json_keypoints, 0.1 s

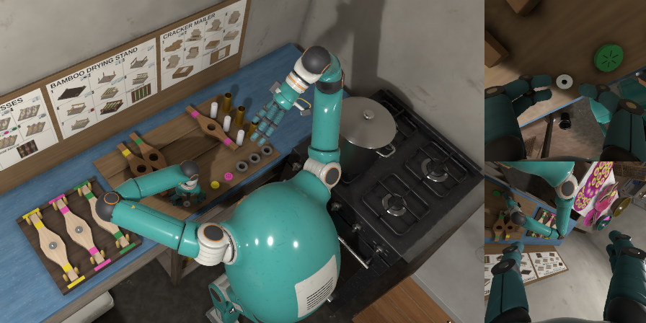R 182 37 636, 0 67 -75, -64 58 51, 126, tips 0 -75 146, 12 74 147, -12 74 147. L 351 126 25, -1 0 -100, -55 -84 0, 37, tips 0 27 130, 12 -26 130, -12 -26 131. Base. Camera -300 628 1600, 36 -42 -83, -61 -78 13
{"right": {"points": [181.4, -43.0, 725.3, 228.4, -5.2, 598.5, 135.0, 78.9, 673.1], "thumb": [0.0, -74.9, 145.6], "index": [11.5, 73.7, 146.7], "middle": [-11.5, 73.7, 146.7]}, "left": {"points": [352.6, 125.4, 145.3, 336.0, 102.2, 25.4, 366.9, 149.7, 25.3], "thumb": [0.0, 27.4, 129.8], "index": [11.5, -26.5, 130.4], "middle": [-11.5, -26.3, 130.6]}, "base": [0.0, 0.0, 0.000]}

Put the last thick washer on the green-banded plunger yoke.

{"right": {"points": [181.3, -42.9, 725.4, 228.2, -5.1, 598.5, 134.9, 79.0, 673.1], "index": [11.5, 73.6, 146.8], "middle": [-11.5, 73.6, 146.8]}, "left": {"points": [352.3, 124.6, 130.3, 335.9, 101.0, 10.4, 367.0, 148.8, 10.3], "thumb": [0.0, 27.8, 130.5], "index": [11.5, -26.6, 130.3], "middle": [-11.5, -26.4, 130.5]}, "base": [0.0, 0.1, 0.000]}
